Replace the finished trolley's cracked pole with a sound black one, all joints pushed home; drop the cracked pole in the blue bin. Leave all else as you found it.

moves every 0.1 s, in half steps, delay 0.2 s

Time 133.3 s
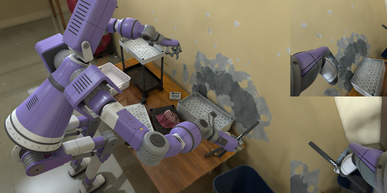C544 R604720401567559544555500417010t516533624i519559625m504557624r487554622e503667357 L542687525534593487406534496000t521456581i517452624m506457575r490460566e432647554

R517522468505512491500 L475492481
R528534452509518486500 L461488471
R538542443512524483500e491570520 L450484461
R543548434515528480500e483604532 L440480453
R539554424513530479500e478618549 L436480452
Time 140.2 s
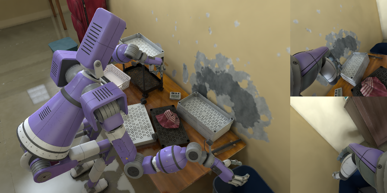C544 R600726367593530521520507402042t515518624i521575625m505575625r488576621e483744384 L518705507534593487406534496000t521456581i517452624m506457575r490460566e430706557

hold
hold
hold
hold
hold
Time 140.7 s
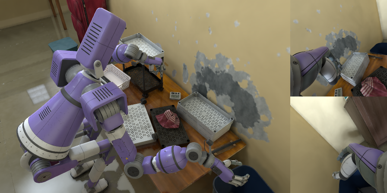C544 R600726367593530521520507402042t515518624i521575625m505575625r488576621e483744383 L518705507534593487406534496000t521456581i517452624m506457575r490460566e430706557

hold
hold
hold
hold
hold
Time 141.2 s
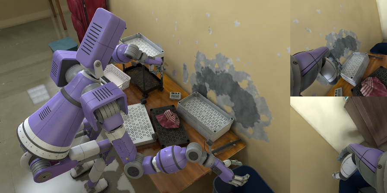C544 R600726367593530521520507402042t515518624i521575625m505575625r488576621e483744383 L518705507534593487406534496000t521456581i517452624m506457575r490460566e430706557

done
